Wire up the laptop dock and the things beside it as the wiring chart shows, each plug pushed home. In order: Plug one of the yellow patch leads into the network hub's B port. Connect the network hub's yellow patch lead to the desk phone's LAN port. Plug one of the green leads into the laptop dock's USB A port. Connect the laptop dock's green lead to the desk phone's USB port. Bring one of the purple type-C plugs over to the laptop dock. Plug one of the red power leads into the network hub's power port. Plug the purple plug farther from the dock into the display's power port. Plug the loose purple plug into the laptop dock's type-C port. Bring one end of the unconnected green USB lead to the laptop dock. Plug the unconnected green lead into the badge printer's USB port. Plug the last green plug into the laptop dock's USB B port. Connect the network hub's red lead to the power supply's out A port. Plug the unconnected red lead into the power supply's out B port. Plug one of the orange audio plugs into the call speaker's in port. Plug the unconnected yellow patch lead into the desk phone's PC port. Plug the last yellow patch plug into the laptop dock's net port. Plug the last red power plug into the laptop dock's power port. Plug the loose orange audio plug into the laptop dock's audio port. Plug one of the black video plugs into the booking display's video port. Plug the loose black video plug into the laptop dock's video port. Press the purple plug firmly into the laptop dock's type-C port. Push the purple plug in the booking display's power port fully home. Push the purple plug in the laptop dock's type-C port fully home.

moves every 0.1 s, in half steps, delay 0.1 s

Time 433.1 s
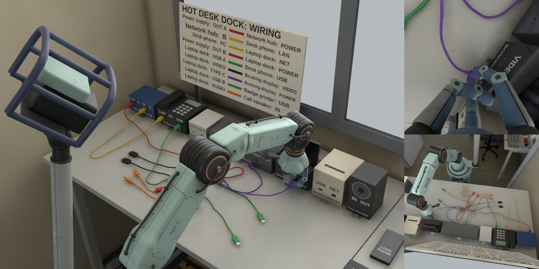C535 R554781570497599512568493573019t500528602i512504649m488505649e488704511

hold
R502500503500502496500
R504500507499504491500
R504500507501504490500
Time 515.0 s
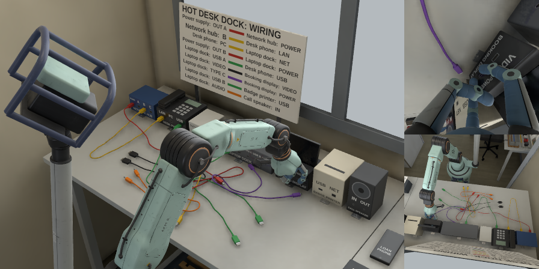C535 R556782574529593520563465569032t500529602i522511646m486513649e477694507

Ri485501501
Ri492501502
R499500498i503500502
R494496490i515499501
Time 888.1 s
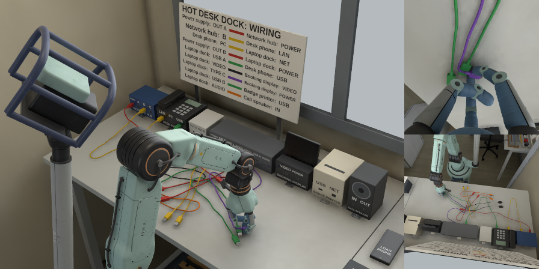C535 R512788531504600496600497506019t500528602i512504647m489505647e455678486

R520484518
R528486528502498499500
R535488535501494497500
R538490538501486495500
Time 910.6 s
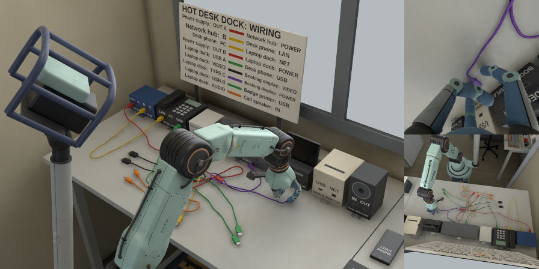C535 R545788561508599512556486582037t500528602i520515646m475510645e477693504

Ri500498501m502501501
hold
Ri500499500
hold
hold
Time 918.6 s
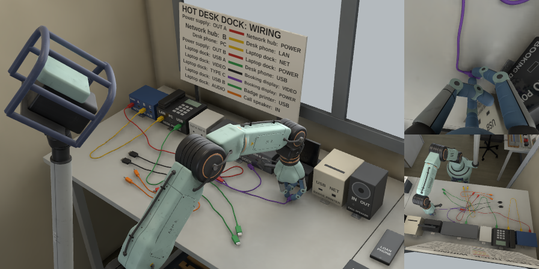C535 R551788563501600500576499565019t500528602i510504645m489508645e485702511

Ri511506498m488507499
Ri507504501m493504501
Ri500501502m501499502
Ri497500503m504496503
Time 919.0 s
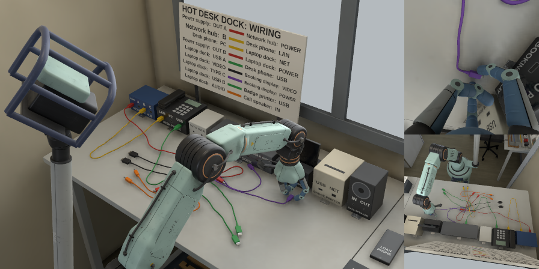C535 R551788563501600500576499565035t500528602i520510644m479514644e485702511

hold
Ri497499501m503497501
hold
Ri499500500
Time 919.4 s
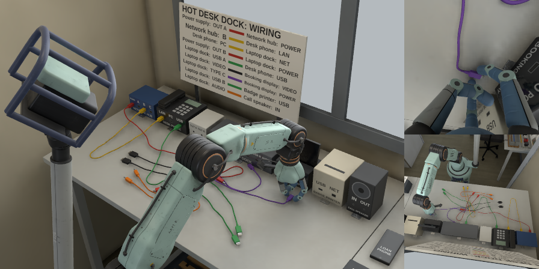C535 R551788563501600500576499565029t500528602i517509647m483510647e485702511

hold
hold
hold
hold
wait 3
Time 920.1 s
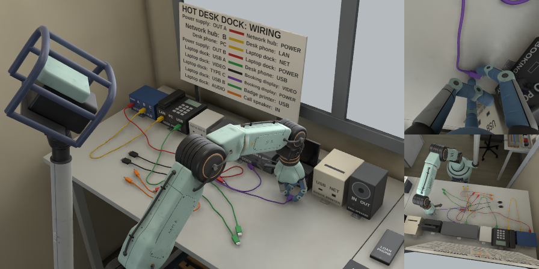C535 R551788563501600500576499565028t500528602i517510647m483510647e485702511

R500500500500498500500
R499498498500490500500
R499498498500484500500
R499498498500484500500
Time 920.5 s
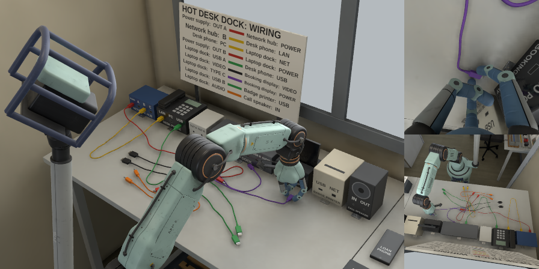C535 R551788563501600500573499569028t500528602i517510647m483510647e485702510

R501498497501484502500
R500498496501482502500
R498500497500486500500
R500502500
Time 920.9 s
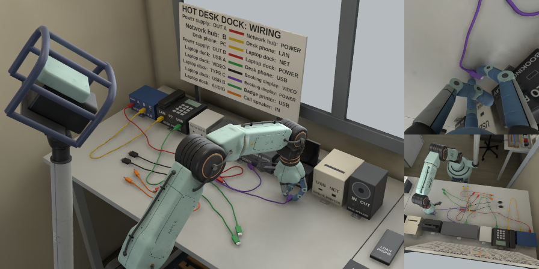C535 R551788562500600501563499577028t500528602i517510647m483510647e485702510

R500504500500498500500
R500504500
R500504500
R500504500
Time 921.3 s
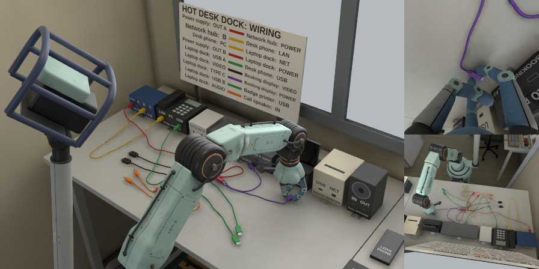C535 R551788562500600501562499579028t500528602i517510647m483510647e485702510

R500504500
hold
R500500500
Rm500500499
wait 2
Rm500500501
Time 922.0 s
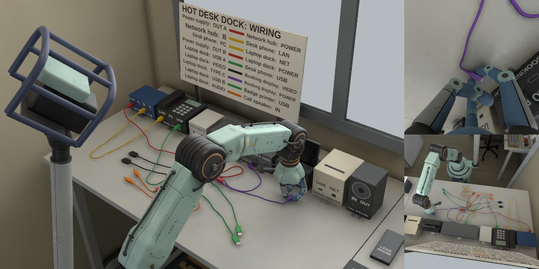C535 R551789562500600501562499578028t500528602i517510647m484510646e485702510

Rm500500501
hold
R500498500
hold
hold
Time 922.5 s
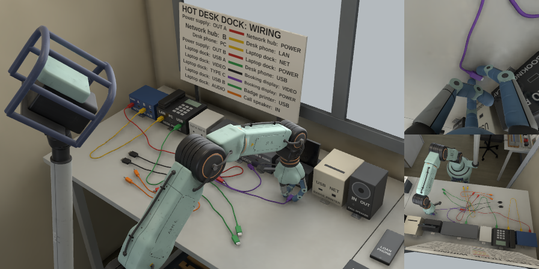C535 R551789562500600501562499578028t500528602i517510647m484510647e485702510

hold
hold
hold
Ri493496500m505497500
hold
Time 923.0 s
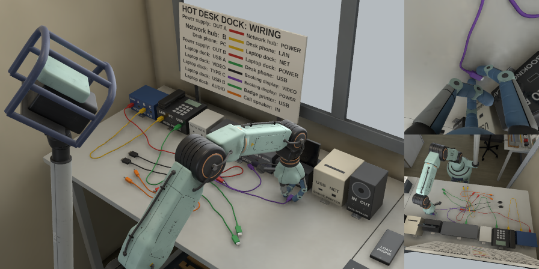C535 R551789562500600501562499578028t500528602i517509647m484509647e485702510

hold
Ri496498499m503498499
Ri494498498m505498498
Ri492497497m507498497
Ri491497496m508499496
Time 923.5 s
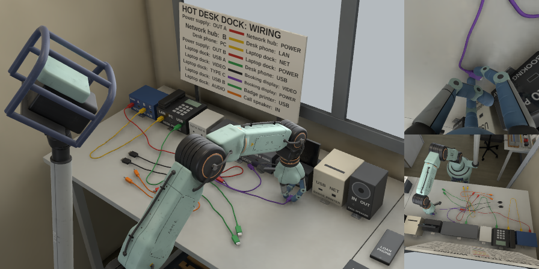C535 R551788562500600501562499578022t500528602i512506647m486507647e485702510

Ri490498496m510499496
Ri489499495m511500495
hold
hold
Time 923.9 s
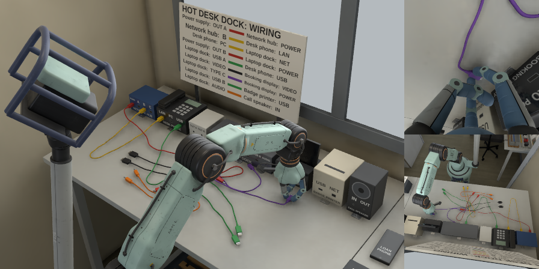C535 R551789562500600501562499578021t500528602i511505647m487506647e485702510

hold
R496496498
R494492494
R488486491
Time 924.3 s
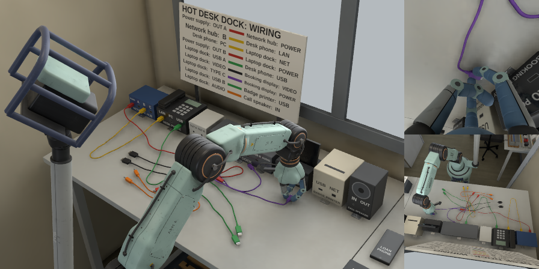C535 R550788562500600501562499578020t500528602i511505647m487507647e485702510

R483482487500502500500
R477480481500508500500
R474482478498514501500
R473486477498518501500
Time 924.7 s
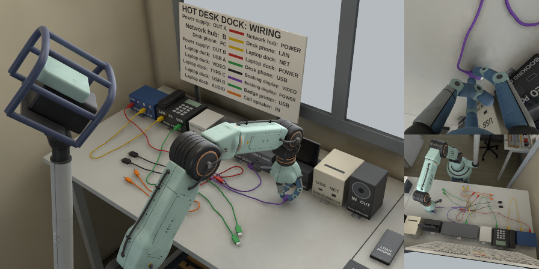C535 R547785559501600501564499577021t500528602i511505647m487507647e481697507

R473490477500520500500
R473492477500522500500
R470492476500524500500
R471494478500526500500
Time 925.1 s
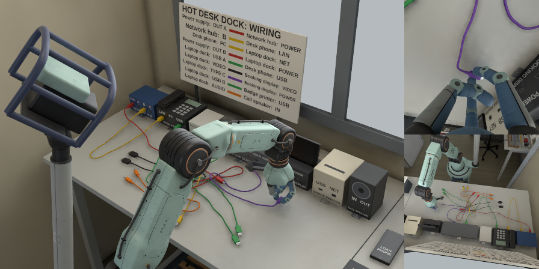C535 R541782554501600501575499566021t500528602i511505647m487508647e476692503

R473496477500526500500
R473498477498526501500
R473500477499528503500
R471500478501530502500
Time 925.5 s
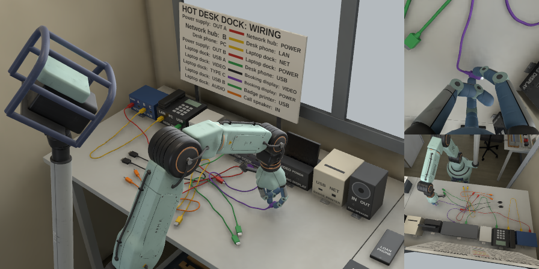C535 R534781549501600500587499550021t500528602i511505647m487508647e470687498

R473498477500528500500
R473500477500526500500
R471500478500526500500
R470500476498526501500
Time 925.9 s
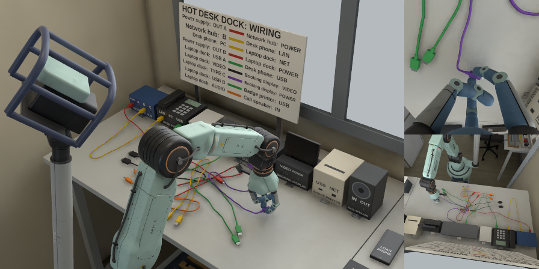C535 R528782544501600501595499530021t500528602i511505647m487508647e465683494

R472502475498526501500
R472502475500524500500
R470502476500520500500
R470504476500518500500
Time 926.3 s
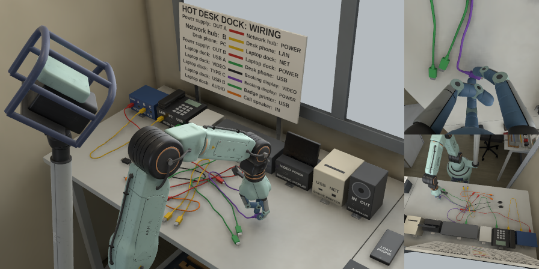C535 R521782538501600500599499511021t500528602i511505647m487508647e460680490

R470504476500514500500
R473506477501508502500
R477508481
R486508487498502501500
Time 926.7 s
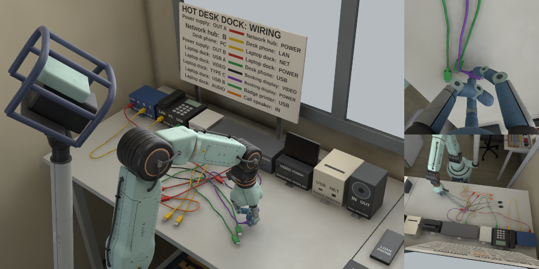C535 R515783533501600501600499500021t500528602i511505647m487508647e455678486

R493506495
R496504498
hold
hold
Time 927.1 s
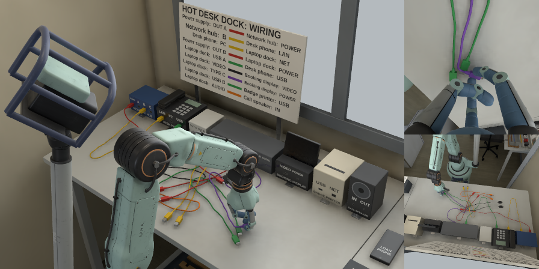C535 R513784531501600500600499499021t500528602i511505647m487508647e454677485

hold
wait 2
R501502502499500503500
R503504501496504509500
R504506500495508515500
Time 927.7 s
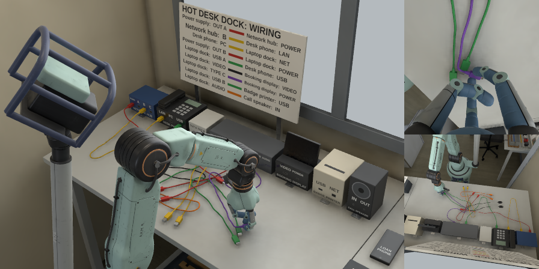C535 R513785532499600499600501499021t500528602i511505647m487508647e454678485

R505504501494510517500
R503504501495510519500
R503504501495508519500
R502504499495508519500
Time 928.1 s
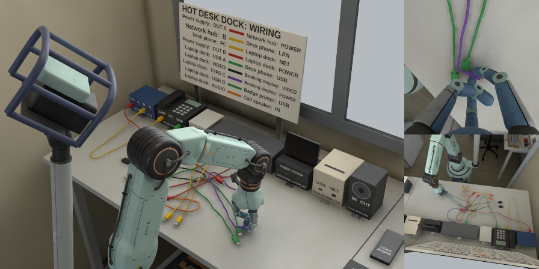C535 R513785532485599496599514491021t500528602i511505647m487508647e460680490

R503504501495510519500
R503504501494510517500
R503506501496508516500
R502504499497506515500
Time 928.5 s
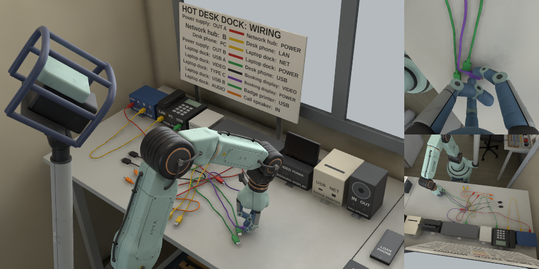C535 R513786532471596493595527484021t500528602i511505647m487508647e467684494

R500504500
R500504500499502503500
R500502500
hold
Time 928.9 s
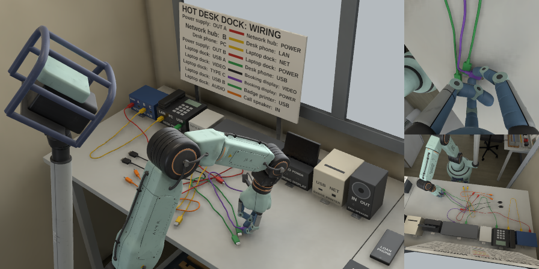C535 R513787532466594493593533481021t500528602i511505647m487508647e470686495

hold
hold
Ri506503500m496502500
Ri510506500m493504500
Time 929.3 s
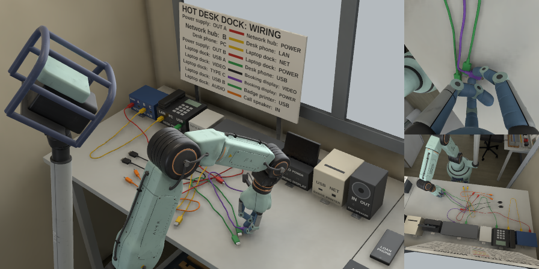C535 R513787532466594493593533481021t500528602i511505647m487508647e471686496

Ri512507500m491505500
Ri506504500m496503500
Ri499501500m501499500
Ri496499500m503498500
